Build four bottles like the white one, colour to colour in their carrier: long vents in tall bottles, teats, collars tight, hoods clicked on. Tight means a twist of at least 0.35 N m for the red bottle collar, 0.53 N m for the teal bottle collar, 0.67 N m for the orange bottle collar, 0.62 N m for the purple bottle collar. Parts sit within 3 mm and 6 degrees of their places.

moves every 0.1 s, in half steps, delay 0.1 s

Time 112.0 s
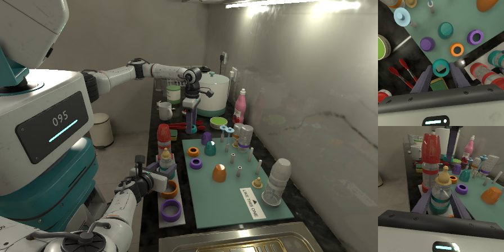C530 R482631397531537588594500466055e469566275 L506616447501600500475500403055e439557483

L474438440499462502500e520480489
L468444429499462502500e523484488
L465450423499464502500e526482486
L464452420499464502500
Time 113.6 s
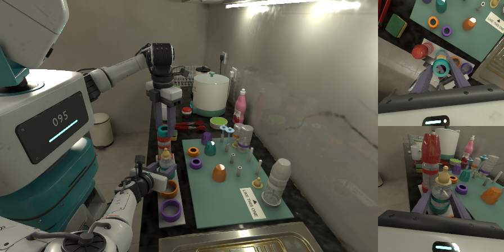C530 R482631397531537588594500466055e469566275 L481596394500600500576500435055e462542466

L500576500500478500500
L500562500
L500548500498498499500
L500536500
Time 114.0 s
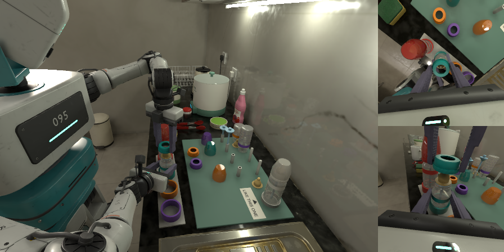C530 R482631397531537588594500467055e469566275 L481612394500600500584500446055e462548467

L502518501
L500506500
L500500500
hold
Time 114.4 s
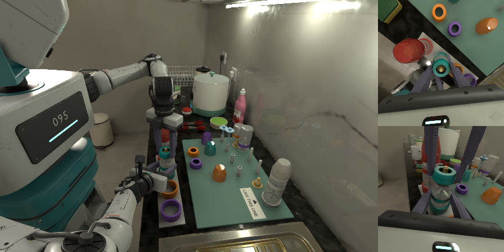C530 R482631397531537588594500467055e469566275 L481615394500600500584500446055e462549467

hold
L500504500
L500508500
L500508500503500499500
L500508500
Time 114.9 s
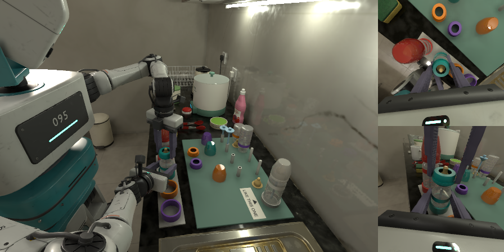C530 R482631397531537588594500466055e469566275 L481616394500600500584500446055e462549467

L500508500500500500500
L500506500
L502506501
L500508500
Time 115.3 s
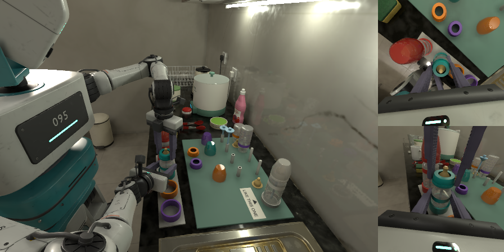C530 R482631397531537588594500466055e469566275 L481618394500600500584500446055e462550467

L500510500
L500510500
L500508500
R500502500500500500500 L500504500
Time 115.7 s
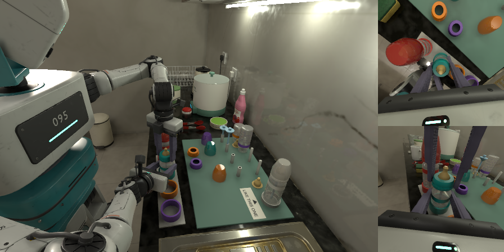C530 R482631397531537588594500467055e469566275 L481620394501600500584499446055e462551467

hold
hold
L500502500500502500500
L500502500500532500500
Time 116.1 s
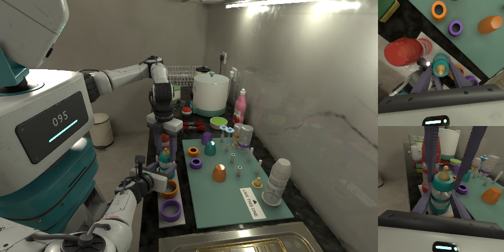C530 R482631397531536588594500467055e468567275 L481620394500600501584500446055e462551467

L500502500500568500500
L500502500500588500500
L500504500500592500500
L500502500502592501500
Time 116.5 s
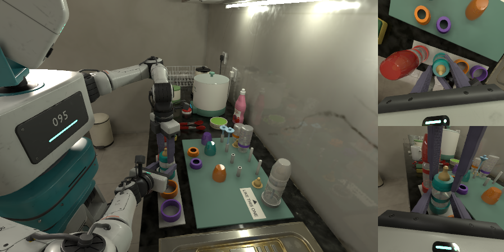C530 R482631397531536588594500467055e468567275 L481620394501600500547500412055e462552467

L500502500502592501500
L499502502502592501500
L499504502502592501500
L499504502502592501500
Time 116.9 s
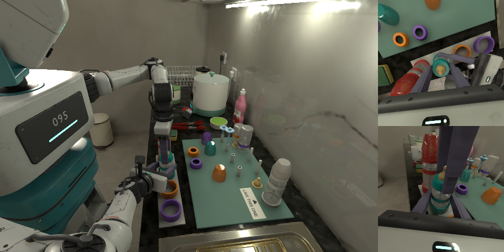C530 R482631397531536588594500467055e468567275 L481620394501600500479500402055e462553467

L499502502502592501500
L501502503502592501500
L501504503502592501500
L501504503502592501500
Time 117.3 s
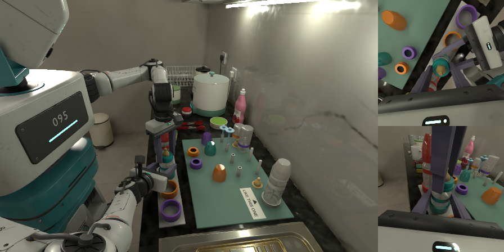C530 R482631397531537588594500467055e469567275 L481620394500600500421500438055e462555467

L501504503502592501500
L501502503503592499500
L501502503503592499500
L501504503502592501500
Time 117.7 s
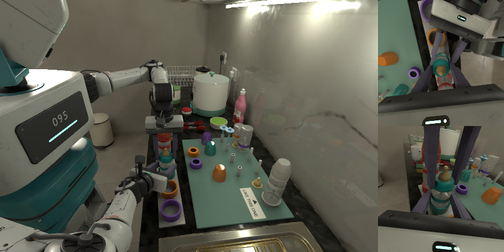C530 R482631397531536588594500467055e469567275 L481620394500600500400500503055e462556467

L501504503502592501500
L501502503501592498500
L501502503500592500500
L502504501502592501500
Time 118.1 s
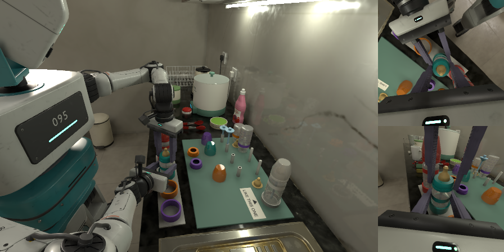C530 R482631397531537588594500467055e469566275 L481620394500600500426500567055e462557467

L502504501503592499500
L502502501500592500500
L502502501500592500500
L502502501500592500500
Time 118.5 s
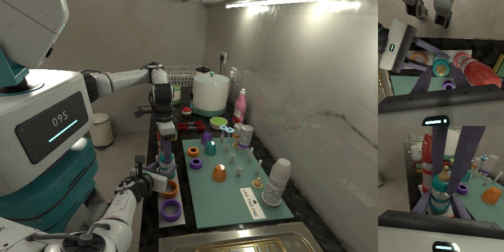C530 R482631397531537588594500467055e469567275 L481620394500600500486500599055e463558467

L502504501500592500500
L502502501500592500500
L502502501500592500500
L502504501500580500511
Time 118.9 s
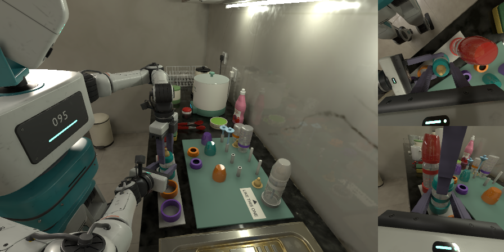C530 R482631397531536588594500467055e469567275 L481621394500600500553500585055e463559467

L502502501500546500500
hold
hold
L500502500500500500500
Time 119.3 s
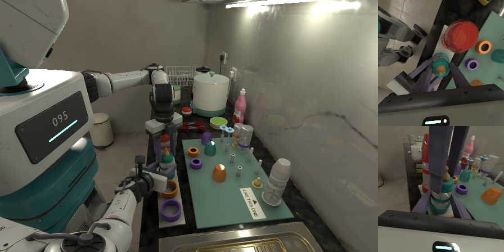C530 R482631397531536588594500467055e468567275 L481621394500600500575500566066e463559467

L500498500
L500496500500488500500
L500496500501452498500
L500498500500420500500
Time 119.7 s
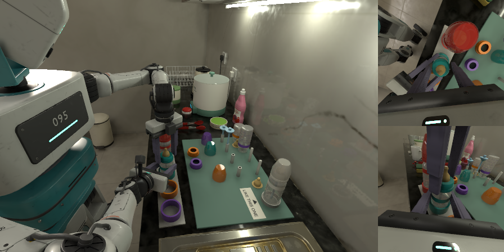C530 R482631397531536588594500467055e468567275 L481620394500600500569500572066e463559467

L500498500500408500500
L500500500500406500500
L501500498500406500500
L500500500500406500500
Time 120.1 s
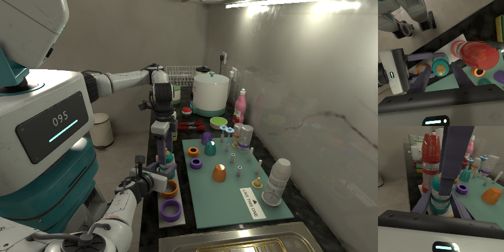C530 R482631397531536588594500467055e468567275 L481620394500600500507500600066e463560467

L500500500500406500500
L500500500500406500500
L502500501498408499500
L500500500498408499500
